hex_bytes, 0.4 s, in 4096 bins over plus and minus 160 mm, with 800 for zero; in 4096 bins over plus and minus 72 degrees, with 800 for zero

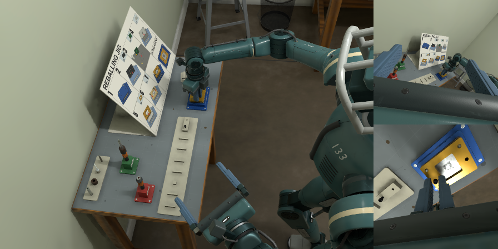R -64 1188 961, -1 100 -1, 56 1 83, 11. L -40 794 390, -54 7 84, 79 -30 53, 110. Base. Camera 1240, -7 82 57, 100 9 0

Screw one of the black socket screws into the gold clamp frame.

8027F581B8008007FCFF9800800800800800800000800800800
